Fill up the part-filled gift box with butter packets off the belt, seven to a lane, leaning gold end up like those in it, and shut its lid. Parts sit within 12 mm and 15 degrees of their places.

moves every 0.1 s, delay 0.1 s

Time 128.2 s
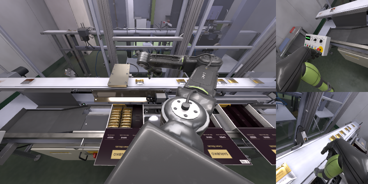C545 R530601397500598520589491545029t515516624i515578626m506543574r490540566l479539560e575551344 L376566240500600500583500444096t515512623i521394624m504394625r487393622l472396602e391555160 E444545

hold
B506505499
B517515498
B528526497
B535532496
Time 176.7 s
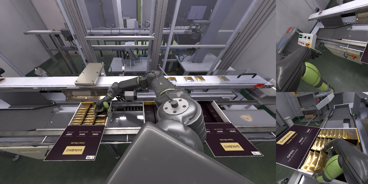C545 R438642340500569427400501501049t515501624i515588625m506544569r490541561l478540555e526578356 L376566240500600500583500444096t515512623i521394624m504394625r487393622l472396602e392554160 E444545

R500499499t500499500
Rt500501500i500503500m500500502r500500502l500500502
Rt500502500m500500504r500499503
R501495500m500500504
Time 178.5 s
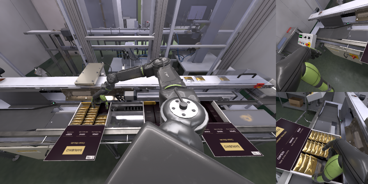C545 R437628347500589455401506512052t515501624i515593625m506543574r490540566l479539559e532562360 L376566240500600500583500444096t515512623i521394624m504394625r487393622l472396602e392554160 E444545

hold
R500497500501501499500t500502500i500498500
R500492503502507497500t500513500i500487500
R502485507504514494500
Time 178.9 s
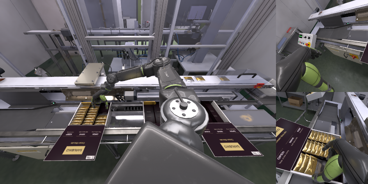C545 R437628346501590455401507514050t515502624i515591625m506543574r490540566l479539559e532561360 L376566240500600500583500444096t515512623i521394624m504394625r487393622l472396602e392554160 E444545

R507478511506522491500t500512500i500489500
R513474514507527489500t500504500i500496500m500500499r500500499
R528476518507529489500t500503500i500498500m500500501r500500501
R545481520506529491500i500496500m500500499r500500499
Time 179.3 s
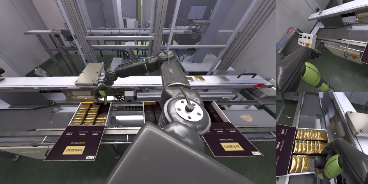C545 R442619352499593463413518546031t515515624i515578625m506543573r490540566l479539559e536554360 L376566240500600500583500444096t515512623i521394624m504394625r487393622l472396602e392554160 E444545

R555484519505527493500i500499500m500500501r500500501
R558485518505526493500
R557486518505526493500
R556487518505525492500i500501500
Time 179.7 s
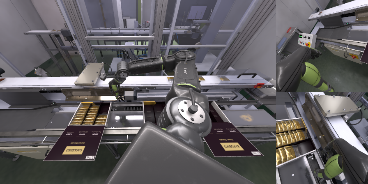C545 R464612361496596472441520578029t515516624i515577625m506543574r490540566l479539559e555551355 L376566240500600500583500444096t515512623i521394624m504394625r487393622l472396602e392554160 E444545

R556487518505525492500
R556486518505525493500
R558486517504526493500
R558487517504526492500
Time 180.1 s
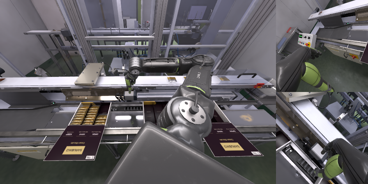C545 R486608368496598480472518594029t515516624i515577625m506543574r490540567l479539559e571553347 L376566240500600500583500444096t515512623i521394624m504394625r487393622l472396602e392555160 E444545

R557490518504527493500e522508481
R558494519504529494500e520511481
R558499520503530495500
R558503520502532496500
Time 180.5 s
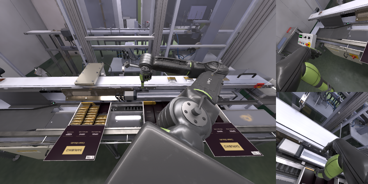C545 R513604377498599488519512597029t515516624i515578625m506543574r490540567l479539559e581557338 L376566240500600500583500444096t515512623i521394624m504394625r487393622l472396602e392555160 E444545

R558504520502533497500
R557504520502533497500
R557504520503533497500
R557504520503533497500e505503493
